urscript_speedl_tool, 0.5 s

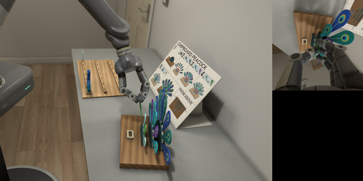R 68 527 796, 39 82 -41, 92 -33 21, 0, tips 0 -10 175, 30 3 176, 0 12 178, -30 6 176. Base. Camera 694, 6 53 85, 99 -11 0

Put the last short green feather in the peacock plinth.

speedl(in_tool([-0.016, 0.006, 0.026, 0.00, -0.01, 0.01]), a=5)
rq_move(255)
set_thumb([0.000, 0.000, 0.000])
set_index([0.000, 0.000, 0.000])
set_middle([0.000, 0.000, 0.000])
set_ring([0.000, 0.000, 0.000])
set_base([0.000, 0.000, 0.000])
